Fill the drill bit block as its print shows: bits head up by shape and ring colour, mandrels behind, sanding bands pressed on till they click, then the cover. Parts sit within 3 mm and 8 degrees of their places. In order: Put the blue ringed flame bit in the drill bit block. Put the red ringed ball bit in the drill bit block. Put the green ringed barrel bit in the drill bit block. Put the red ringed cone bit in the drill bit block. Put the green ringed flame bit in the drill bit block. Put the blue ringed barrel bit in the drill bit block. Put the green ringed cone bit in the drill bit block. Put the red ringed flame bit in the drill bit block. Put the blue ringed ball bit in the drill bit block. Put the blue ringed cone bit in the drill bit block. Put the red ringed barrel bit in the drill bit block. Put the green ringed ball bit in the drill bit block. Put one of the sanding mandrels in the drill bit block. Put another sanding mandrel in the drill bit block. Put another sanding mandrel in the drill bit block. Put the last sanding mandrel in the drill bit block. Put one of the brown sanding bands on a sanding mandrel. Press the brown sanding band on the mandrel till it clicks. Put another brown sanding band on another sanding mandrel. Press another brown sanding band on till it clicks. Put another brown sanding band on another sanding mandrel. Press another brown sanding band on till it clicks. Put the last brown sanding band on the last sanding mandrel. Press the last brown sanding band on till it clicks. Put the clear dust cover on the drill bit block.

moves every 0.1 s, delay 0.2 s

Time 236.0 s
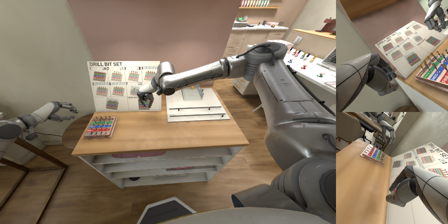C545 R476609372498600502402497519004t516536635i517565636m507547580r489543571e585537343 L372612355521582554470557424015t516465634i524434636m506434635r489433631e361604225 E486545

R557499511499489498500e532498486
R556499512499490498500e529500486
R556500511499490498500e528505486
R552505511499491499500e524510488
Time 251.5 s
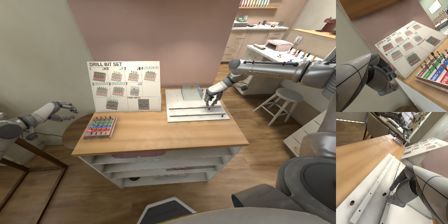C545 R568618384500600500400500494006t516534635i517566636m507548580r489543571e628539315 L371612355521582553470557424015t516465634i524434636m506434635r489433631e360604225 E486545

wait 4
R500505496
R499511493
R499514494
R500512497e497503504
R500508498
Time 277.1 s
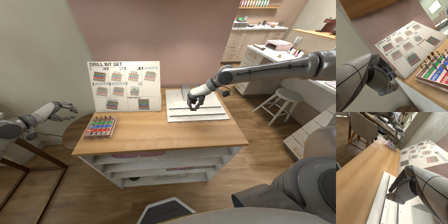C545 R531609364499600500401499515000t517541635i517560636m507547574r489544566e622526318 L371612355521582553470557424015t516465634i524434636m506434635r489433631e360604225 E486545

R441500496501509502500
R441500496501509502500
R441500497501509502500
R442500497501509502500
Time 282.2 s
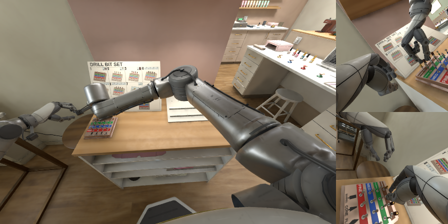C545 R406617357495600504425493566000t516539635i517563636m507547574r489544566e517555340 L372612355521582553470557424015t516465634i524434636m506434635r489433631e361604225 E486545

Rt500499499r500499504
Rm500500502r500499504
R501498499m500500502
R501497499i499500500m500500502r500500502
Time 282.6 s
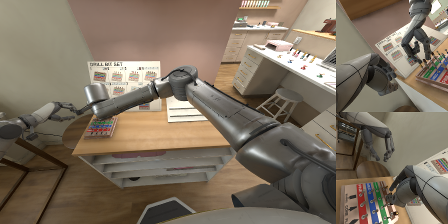C545 R406617357495600504425493566004t516535634i517565635m507547576r489543569e517555340 L372612355521582553470557424015t516465634i524434636m506434635r489433631e361604225 E486545

R501492499m500500502
R500487500m500500502
R496487505
R492492510
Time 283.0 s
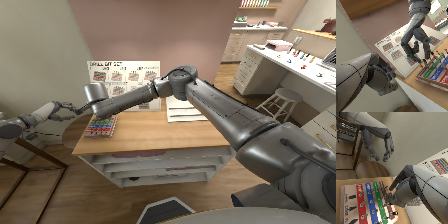C545 R406615357495600504425493566004t516536634i517566635m507547579r489543571e517554340 L372612355521582553470557424015t516465634i524434636m506434635r489433631e361604225 E486545

R493498508
R497501502
R501502500
R502503499e497502499
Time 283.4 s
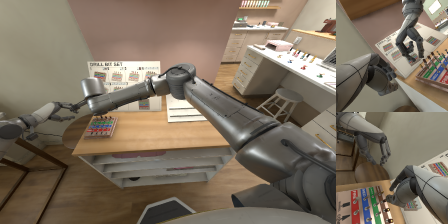C545 R403613360495600504425494566004t516536634i517566635m507547580r489543571e514553339 L372612355521582553470557424015t516465634i524434636m506434635r489433631e361604225 E486545

R502504499e497502499
R501505499e499503498
R501506500
R502508500t500499501
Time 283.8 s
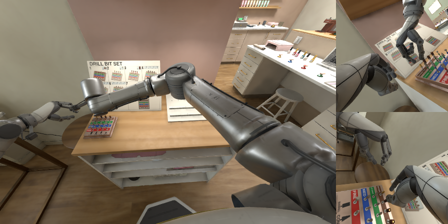C545 R403613360495600504425493566003t516537634i517566635m507547580r489543571e514552339 L372611355521582554470557424015t516465634i524434636m506434635r489433631e361603225 E486545

R502509500
R502507500t499496502
R502504501t499494502
R502501501t499493502
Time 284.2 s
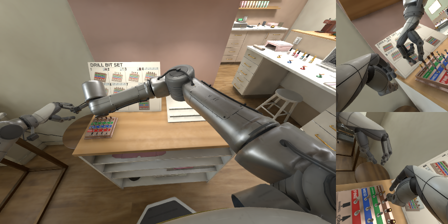C545 R402615360495600504425493566000t517541633i517566635m507547580r489543571e514554339 L372612356521582554470557424015t516465634i524434636m506434635r489433631e361605226 E486545

R502497500t499492502
R502495500
R502495499t499494502
hold
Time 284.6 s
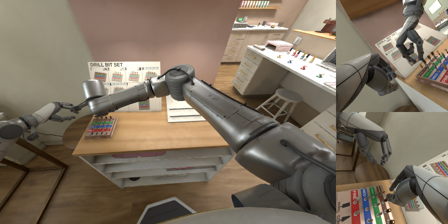C545 R403614360495600504425494566004t516536635i517566635m507547580r489543571e514553339 L372613356521582553470557424015t516465634i524434636m506434635r489433631e361605225 E486545

Rt500502499
Rt501504498
hold
R501500499
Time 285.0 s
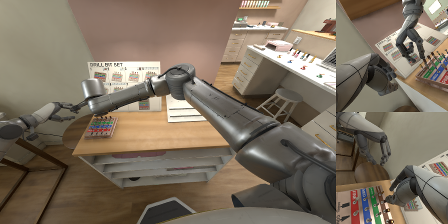C545 R403613360495600504425493566004t516536634i517566635m507547580r489543571e514553339 L372612355521582553470557424015t516465634i524434636m506434635r489433631e361604225 E486545

R501502499
R501505499
R502508500
R502509500t500500501
R502512500
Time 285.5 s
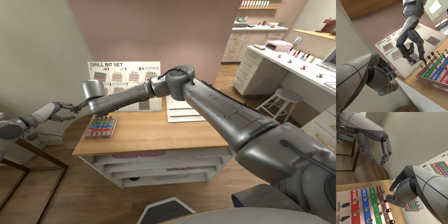C545 R403615360495600504425493566002t517538633i517566635m507547580r489543571e514554339 L372612355521582554470557424015t516465634i524434636m506434635r489433631e361605225 E486545

R501511499t499494502
R501507499
R502497498t498491502
R503490497t498489502
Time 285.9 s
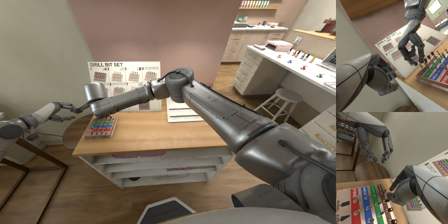C545 R403618360495600504425494566000t517543633i517566635m507547580r489543571e514556338 L372613355521582553470557424015t516465634i524434636m506434635r489433631e361605225 E486545

R502487497t498489502
R502488498t498490502
R502493499t498492502
Rt499495501
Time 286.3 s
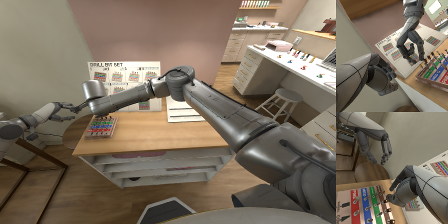C545 R403614360495600504425493566005t516535634i517566635m507547580r489543571e514554339 L372612355521582554470557424015t516465634i524434636m506434635r489433631e361604225 E486545

Rt501503499
Rt501506499
R501498499t501506499
R501497499t501506500i500496501
Rt501505500e497496499
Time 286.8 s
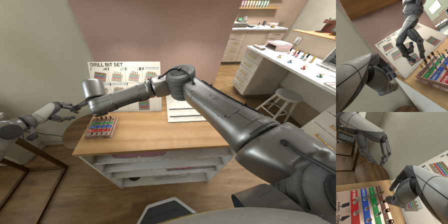C545 R403614360495600504425493566005t516535635i517566635m507547580r489543571e515554339 L372612355521582553470557424015t516465634i524434636m506434635r489433631e361605225 E486545

R505497496t501504500i501495500
R508497493t501505500i501493499
R509498492t501504500i501493499
R509501492t501504500
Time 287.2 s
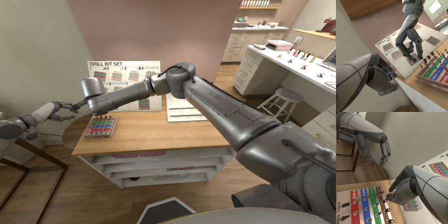C545 R404612359495600504425493566000t517541634i517561636m507547580r489543571e516551340 L372611355521582553470557424015t516465634i524434636m506434635r489433631e361604225 E486545

R506501495t501504499i501496499
R503501497t502516494i503485494m500500498r500500498
Rt501509497i501491497m500500496r500500497
R501500499t500504499i500496499r500500497
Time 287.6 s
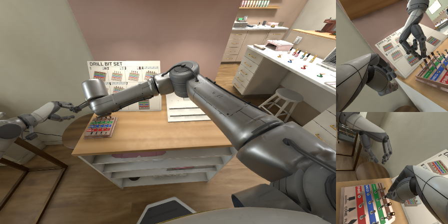C545 R406612357495600504425493566000t517544635i518556636m507547580r489543571e518552341 L372611355521582553470557424015t516465634i524434636m506434635r489433631e361604225 E486545

Rt501503499m500500497r500500497
Rm500500497r500500497
Rr500501498
Rr500501498
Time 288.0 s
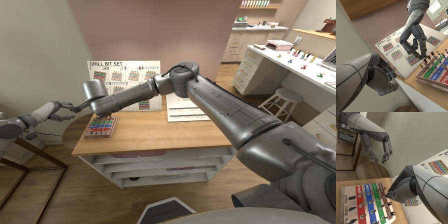C545 R406613357495600504425493566000t517544634i518556636m507547574r489543566e518552341 L372611355521582553470557424015t516465634i524434636m506434635r489433631e361604225 E486545

Rt501504498
R501500499
R501502499
R501504500t501504499i501497499
R501504500
R501505500
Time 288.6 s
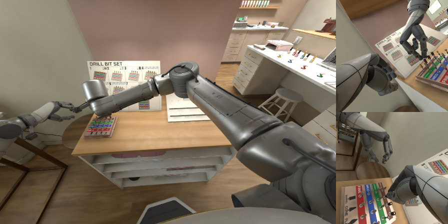C545 R406613357495600504425493566000t517543634i518556636m507547573r489544565e518552340 L372611355521582553470557424015t516465634i524434636m506434635r489433631e361604225 E486545

R501505500t502509497i501491497m500500501r500500501
Rt501506498i500494497
Rm500500502r500500502
Rt501506498i501492497
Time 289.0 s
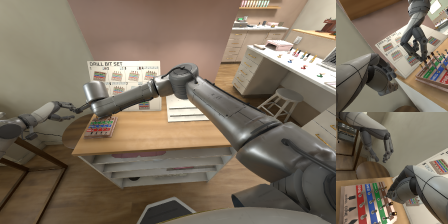C545 R406615357495600505425493566000t518546633i519555635m507547574r489544565e517553341 L372611356521582554470557424015t516465634i524434636m506434635r489433631e361604225 E486545

R502504499t501508498i502490497
Rt500507498
Rt501508498i502489496m500500499
R502505500t500506499i501491497
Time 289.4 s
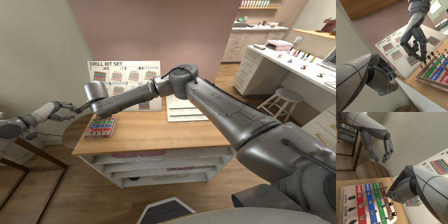C545 R406615357495600505425493566000t518547633i518556636m507547575r489544567e517553341 L372611356521582554470557424015t516465634i524434636m506434635r489433631e361604225 E486545

R502508500t500505499
R503512500t500506498i501490497m500500501
R503514500t500504499i501490497
R503515500t500503499
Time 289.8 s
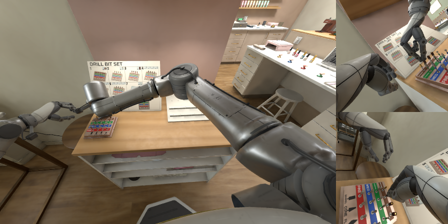C545 R406615358494600505425493566000t518548633i518558636m507547575r489544567e517554341 L372611356521582554470557424015t516465634i524434636m506434635r489433631e361604226 E486545

R502515500t500505498i502488496
Rt500505498i502488496
Rt500505498i502489496m500500499
Rt500506498i503486495r500500499
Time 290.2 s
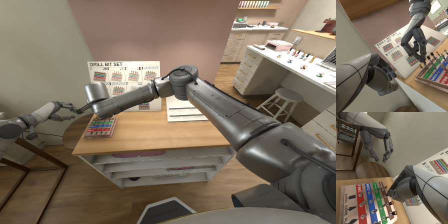C545 R405615358494600505425492566000t519551632i518556636m507547576r489544567e517555341 L371611356521582554470557424015t516465634i524434636m506434635r489433631e360604226 E486545

Rt500507498i503484494
Rt500508497i502482493m500500499
Rt500509497r500500499
R503516500t501510496i504479492m500501499
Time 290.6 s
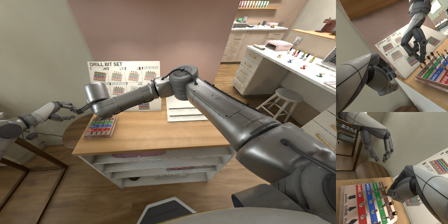C545 R405615358494600505425492566000t519551632i518558637m507547575r489544566e517555341 L371611356521582554470557424015t516465634i524434636m506434635r489433631e360604226 E486545

Rt500512495i504478491
R503513500t501513495i505476490m500500499r500501499
R503509500t501514494i505474489m500500499
R503507500t501515494
